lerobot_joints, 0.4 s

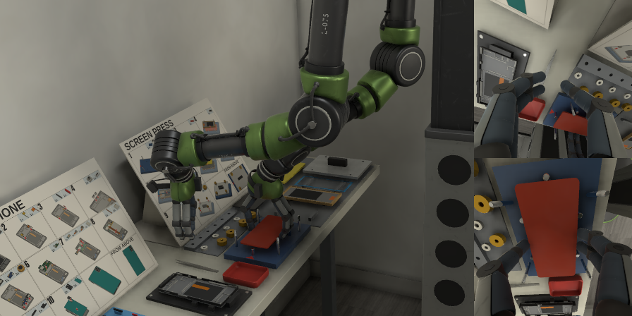R joints -57 -3 76 -41 -55 -105, 335 57 846, 1 0 -100, -100 -1 -1, 72, tips 0 -45 146, 12 44 147, -12 44 147. L joints 8 -1 81 41 -77 91, 465 207 893, 0 0 -100, 31 -95 0, 23, tips 0 21 146, 12 -20 147, -12 -20 147. Torso joints 843. Base. Camera -354 1346 1599, 47 -80 -36, -87 -48 -8
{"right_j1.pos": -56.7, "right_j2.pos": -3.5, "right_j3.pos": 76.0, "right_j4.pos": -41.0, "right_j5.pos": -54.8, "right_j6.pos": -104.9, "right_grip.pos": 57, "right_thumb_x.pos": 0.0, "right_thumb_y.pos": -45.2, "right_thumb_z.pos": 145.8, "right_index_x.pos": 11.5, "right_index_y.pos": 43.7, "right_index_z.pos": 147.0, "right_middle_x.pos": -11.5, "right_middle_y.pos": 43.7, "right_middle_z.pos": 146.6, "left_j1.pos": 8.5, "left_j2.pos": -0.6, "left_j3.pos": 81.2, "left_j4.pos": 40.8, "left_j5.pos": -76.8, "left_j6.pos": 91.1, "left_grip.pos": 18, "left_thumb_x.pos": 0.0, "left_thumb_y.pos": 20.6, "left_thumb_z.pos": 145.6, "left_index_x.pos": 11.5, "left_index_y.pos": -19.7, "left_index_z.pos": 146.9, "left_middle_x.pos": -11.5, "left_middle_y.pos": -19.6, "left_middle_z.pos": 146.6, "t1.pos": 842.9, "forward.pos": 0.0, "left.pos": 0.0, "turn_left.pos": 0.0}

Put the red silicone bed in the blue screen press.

{"right_j1.pos": -56.7, "right_j2.pos": -3.2, "right_j3.pos": 74.8, "right_j4.pos": -41.5, "right_j5.pos": -54.1, "right_j6.pos": -104.1, "right_grip.pos": 45, "right_thumb_x.pos": 0.0, "right_thumb_y.pos": -41.4, "right_thumb_z.pos": 145.8, "right_index_x.pos": 11.5, "right_index_y.pos": 40.1, "right_index_z.pos": 147.0, "right_middle_x.pos": -11.5, "right_middle_y.pos": 40.2, "right_middle_z.pos": 146.6, "left_j1.pos": 8.5, "left_j2.pos": -0.6, "left_j3.pos": 81.3, "left_j4.pos": 40.8, "left_j5.pos": -76.8, "left_j6.pos": 91.1, "left_grip.pos": 18, "left_thumb_x.pos": 0.0, "left_thumb_y.pos": 19.8, "left_thumb_z.pos": 145.5, "left_index_x.pos": 11.5, "left_index_y.pos": -19.5, "left_index_z.pos": 146.8, "left_middle_x.pos": -11.5, "left_middle_y.pos": -19.8, "left_middle_z.pos": 146.6, "t1.pos": 843.0, "forward.pos": -0.2, "left.pos": 0.0, "turn_left.pos": 0.0}
